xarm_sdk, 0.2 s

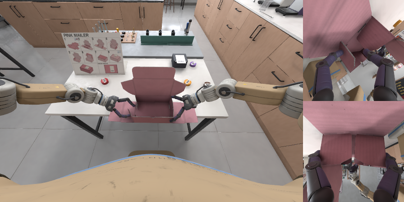R 401 -112 49, 1 75 -66, -100 2 1, 126, tips 0 -84 139, 0 81 140. L 391 129 46, -4 -81 -59, 69 -45 57, 51, tips 0 33 146, 0 -34 147. Base. Head 0 56. Camera 91 0 594, 56 0 -83, 0 -100 0
right.set_servo_cartesian([400.7, -111.7, 48.8, 179.6, 48.4, -91.3])
right.set_gripper_position(850)
right.move_thumb(0.0, -84.0, 139.1)
right.move_index(0.0, 81.5, 140.2)
left.set_servo_cartesian([390.6, 128.9, 46.1, 136.0, 35.1, 27.8])
left.set_gripper_position(343)
left.move_thumb(0.0, 33.3, 146.0)
left.move_index(0.0, -34.1, 146.5)
base.move(0.0, 0.0, 0.0)
head.move(0.1, 55.9)

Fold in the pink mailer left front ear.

right.set_servo_cartesian([399.5, -112.1, 43.3, 179.7, 48.2, -90.9])
right.move_thumb(0.0, -64.4, 146.9)
right.move_index(0.0, 50.5, 149.2)
left.set_servo_cartesian([401.9, 97.1, 40.6, 136.0, 34.8, 28.1])
left.set_gripper_position(336)
left.move_thumb(0.0, 32.7, 146.0)
left.move_index(0.0, -32.1, 146.5)
